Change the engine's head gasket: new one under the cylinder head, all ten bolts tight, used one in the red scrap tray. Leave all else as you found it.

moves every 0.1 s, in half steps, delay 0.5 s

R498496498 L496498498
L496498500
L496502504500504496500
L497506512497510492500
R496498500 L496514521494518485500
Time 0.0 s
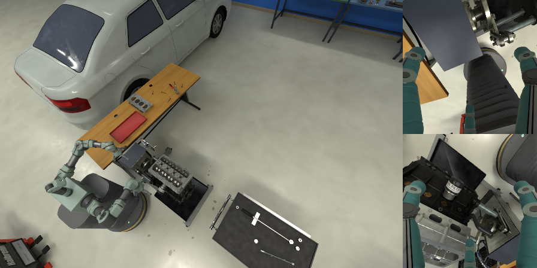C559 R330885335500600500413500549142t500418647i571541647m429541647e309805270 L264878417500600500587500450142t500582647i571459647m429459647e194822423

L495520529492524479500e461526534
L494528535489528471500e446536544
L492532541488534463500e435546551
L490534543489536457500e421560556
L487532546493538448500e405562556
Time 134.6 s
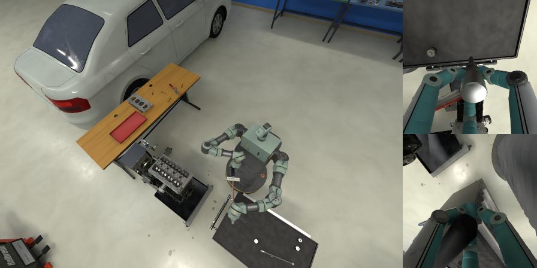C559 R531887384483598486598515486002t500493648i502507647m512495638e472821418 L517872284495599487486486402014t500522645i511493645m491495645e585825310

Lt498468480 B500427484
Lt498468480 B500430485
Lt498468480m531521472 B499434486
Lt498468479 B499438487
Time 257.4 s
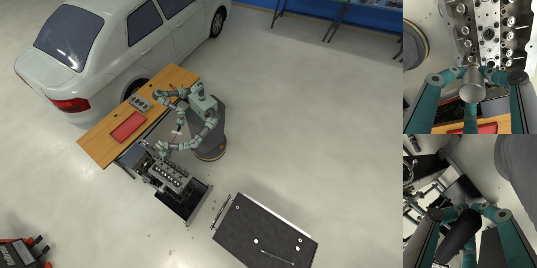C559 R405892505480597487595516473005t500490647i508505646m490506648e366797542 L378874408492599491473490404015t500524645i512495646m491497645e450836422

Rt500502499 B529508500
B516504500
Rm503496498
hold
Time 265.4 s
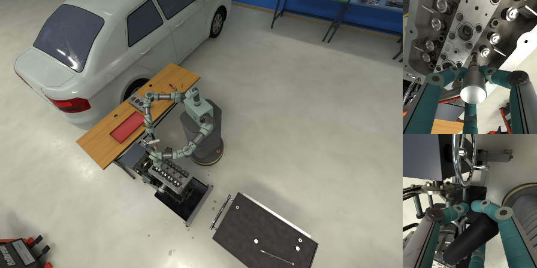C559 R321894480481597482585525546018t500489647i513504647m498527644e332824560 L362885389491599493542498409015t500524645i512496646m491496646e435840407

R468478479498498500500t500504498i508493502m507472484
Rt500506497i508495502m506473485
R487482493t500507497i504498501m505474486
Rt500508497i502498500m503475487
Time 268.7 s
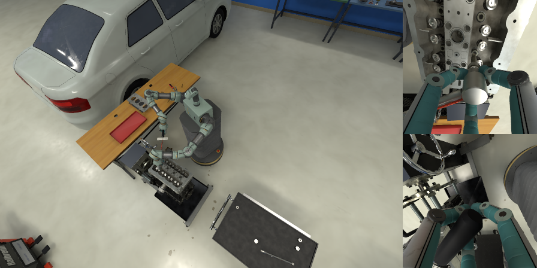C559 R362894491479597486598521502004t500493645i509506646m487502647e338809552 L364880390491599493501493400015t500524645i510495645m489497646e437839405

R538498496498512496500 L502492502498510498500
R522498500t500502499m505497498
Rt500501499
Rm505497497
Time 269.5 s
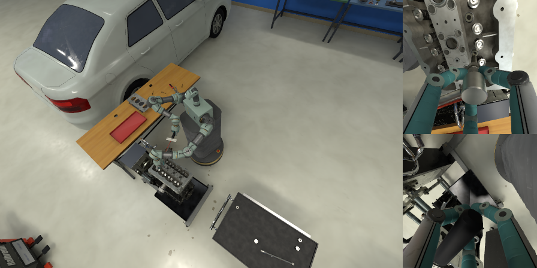C559 R392897487480597489595516474003t500492646i509506646m490504647e354800522 L365880390493599493472491404015t500524645i510495646m490497646e436840406

R502510500498502502500 L504502500498500504500t499465479i474523474
R502514500m502498499 L504506500
R500510500 L502506500
R500506502m501498499 L502504500
R498504504 L502502500500498500500
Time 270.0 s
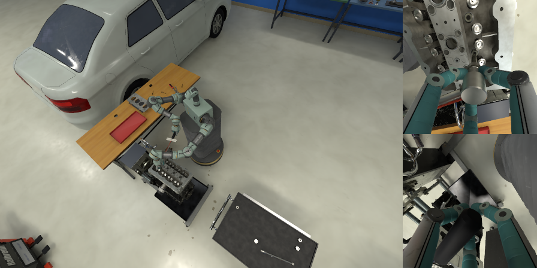C559 R392897487480597488595516473003t500490647i509506646m493504646e354800522 L365880390493599493473491404015t500524645i510495646m490497646e437840406

R498506504m500498499 L500502502
R498506502 L502502502t499465478m532524467
R500508502t500501499 L500504502t499465478
R500508502 L502506502t499465478
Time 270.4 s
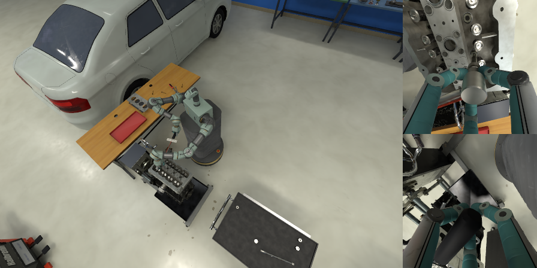C559 R392900486479597488595517473003t500490647i509506646m493505646e354802520 L365882389491599492472490404015t500524645i510495646m490497646e438842405

R500506502m500498500 Lt499465478
R500500502t500502499 Lt499465479
hold
hold
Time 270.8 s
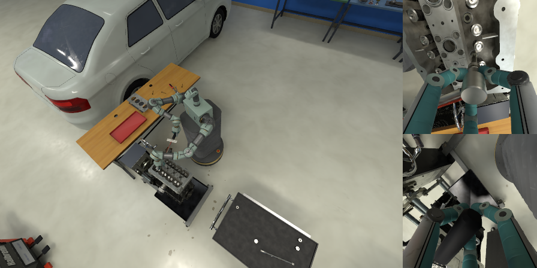C559 R392902486479597488595517473004t500490647i509506646m492505646e354803520 L365884389491599492473490404015t500524645i510495646m490497646e438843405

R481494508500494502500m500497499 L500494502500494500500
R461494512500488502500 L496494502500488498500
R441492516502484502500 L496494504500484496500
R433492517502482502500 L496494504500482496500
R427490516502482502500t500499501 L496494502502480498500
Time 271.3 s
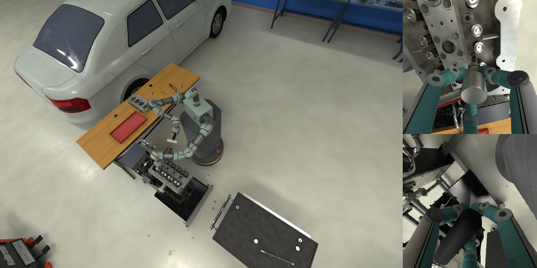C559 R391903486479597488595517473005t500490646i509506646m492505647e353805519 L365885389491599492473490404015t500524645i510495646m490497646e438844405

R419490514500482502500m501488498 L498494502502478500500
R409488512500482502500m502482498 L500494500502478500500
R401488510500482502500i499499500m503478497e452530600 L500496500502476500500
R396486507500480502500m504476496 L500496500502474502500
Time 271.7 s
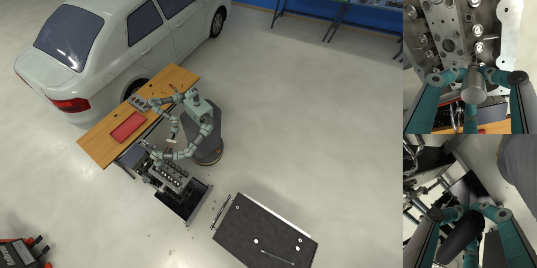C559 R387903487479597488596518478006t500491646i509506646m491511647e350806524 L364885389492599492478490403015t500524645i511496646m490496646e436843406

R394486503500480504500m504474495 L500496500502474502500
R389484499502478504500i498499499m504474494 L500496500502472504500
R385482494502476504500m504475494 L500496500502472504500
R380480488502474504500i497500500m504477494 L500496500502470504500t499465479i473522475
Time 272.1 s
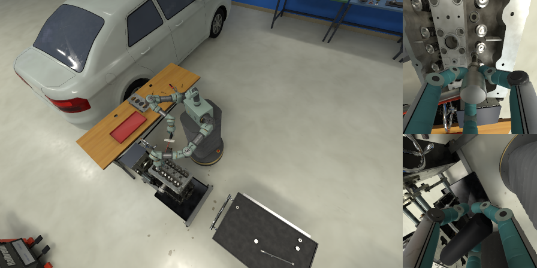C559 R377901489480597487598519491014t500490647i510506647m490521648e343808536 L364885389494599492489491401015t500524645i512496646m491496646e435842407

R380478482500472504500i499500500m502478494 L500494500502470504500
R379478476500472504500m500480494 L500494502502468504500
R380476470502472504500 L500496500502468504500
R384474466502470504500t500502499m499486495 L500496502502468504500
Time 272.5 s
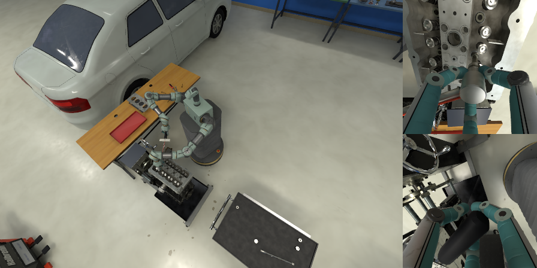C559 R360900490480597485598521506008t500490647i510505647m492513647e337812551 L363885389494599492504493400015t500524645i512496646m491496646e434842407

R387472460503470506500 L500496502502470504500
R393472455500470504500t500505498m498489497 L500494502505470506500
R398472450500470504500t500506497m497490497 L500494500505470506500
R404472448500470504500t500507497m496491498 L500496500505470506500
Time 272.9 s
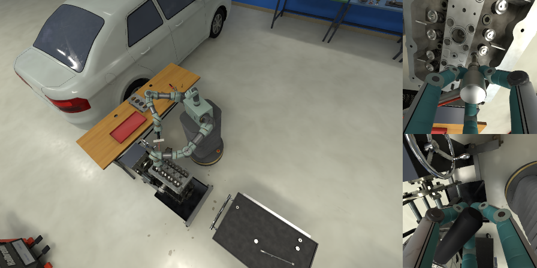C559 R338897487481597484594523525003t500488648i508505647m494500645e334818561 L363885389492599492525494403015t500524645i511496646m491497646e435841406

R410472447503472506500t500508497m495492499 L500496500502472504500
R431476455500478504500t500508497m495493499 L500496502502478504500
R452480467500486504500t500508496m495494499 L500496502502484502500
R474484479498492502500t500509496m495495500 L500496502500492502500
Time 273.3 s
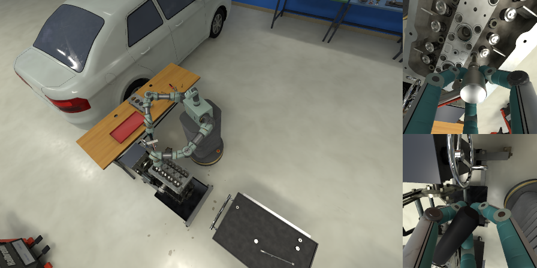C559 R321895481481597483588525541005t500486648i508505647m493498644e333822560 L363885389492599492541496409015t500524645i511496646m491497645e436840406

R485486488500496502500m495495500 L500496502500496502500
R498488496m496496500 L502494504498500504500
R509488505498504500500t500508496m496496500 L505492508496504504500
R513484509m497497500 L507486507496504504500
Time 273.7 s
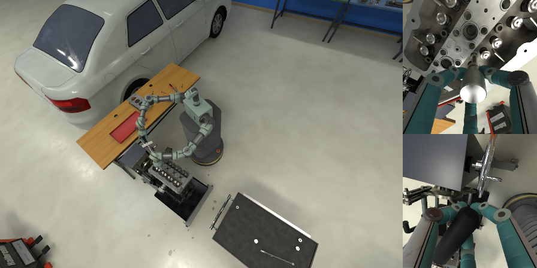C559 R304891472483597481579525556004t500487648i508505647m492499645e333826551 L362885388491599493557499418015t500524645i512496646m491497645e437840406

R511476509m497497501 L505480510
R509470507m498497501 L505474508
R511466507m498497500e506478497 L505470508
R522468518500506500500t500505498e505472508 L507462507500506500500
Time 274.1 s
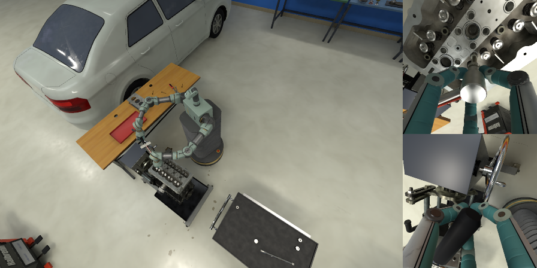C559 R300890469483597481576525560004t500490647i508505647m490501646e333828548 L362884388490599492560500420015t500524645i512496646m491497645e438840405

R537466528500512500500t500504498m499496499e502472522 L507458509500512500500
R554468539498518498500m500496500e500474534 L507458511498518498500
R563472544498520496500t500503499e502470538 L507458511498520498500
R573476547498522496500m500496499 L507460511498522498500
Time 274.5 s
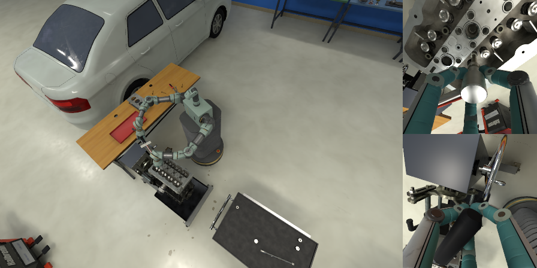C559 R301888470482596480577526559004t500491646i508505647m489504647e333826550 L363883389488599491560499420015t500524646i511496646m491497645e439839404

R584482550498524496500t500502499 L507464509498524496500
R596486548497528494500 L507470507498528496500
R605494547497532494500t500502499m500496499 L507476505498530496500
R617504546497534494500 L507484505498534496500
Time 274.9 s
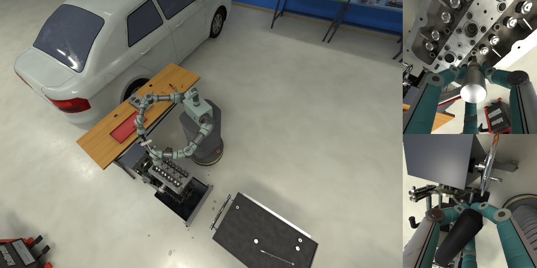C559 R306883473481596481580526555003t500492645i508505647m490505647e334821554 L363877389488599491555499417015t500524646i511496646m491497645e439836404

R625510543497536494500 L506490503498536496500
R633514536497536494500t500502499 L506494503495538494500
R634514530497538492500m500497499e521454468 L506496503495536494500
R637516522497538492500t500501500 L506496503495536494500
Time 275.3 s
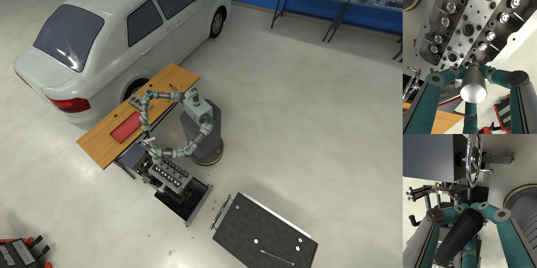C559 R319881481481596481587526543003t500491646i508505647m490505647e335814563 L364872391489599491543497410015t500524646i511496646m491497645e438833405

R636514516495538492500 L506494503498536496500t499465478i473523474m530523468
R640512508495536494500m500497500 L506494501498538496500
R639510502495536494500 L506494501498538496500
R638510494497536494500 L506496501495538494500
